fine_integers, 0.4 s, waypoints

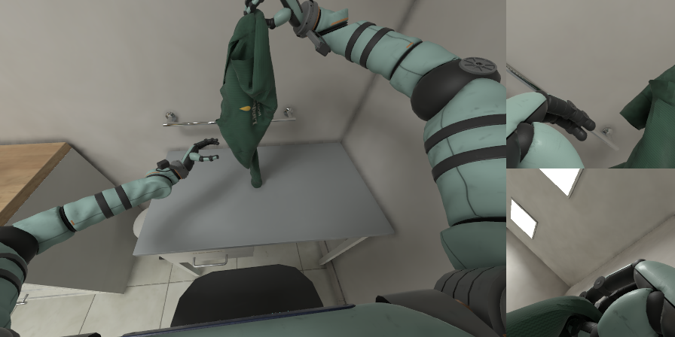R 556 -50 811, -8 94 -34, -3 34 94, 2, tips 18 34 103, 22 48 105, 4 48 105. L 505 76 489, 5 -100 8, -100 -5 0, 61, tips 13 -3 104, 18 -77 106, 3 -76 105. Base. Head -6 49. Camera 87 -7 881, 63 -7 -77, -10 -99 0
55638,-4986,81129,1093,-25306,-17722,168,1766,3367,10265,2234,4818,10535,445,4771,10495,50488,7622,48939,11843,-11229,12838,6144,1291,-263,10436,1756,-7726,10551,332,-7608,10550,0,0,0,-1001,8492

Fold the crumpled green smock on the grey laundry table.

55503,-5064,81199,1091,-25369,-17670,45,1644,5535,9211,1650,3292,9765,431,3860,10017,51331,5046,49492,10870,-11421,12272,6075,1273,-294,10433,1758,-7519,10519,331,-7669,10549,-20,7,0,-982,8486
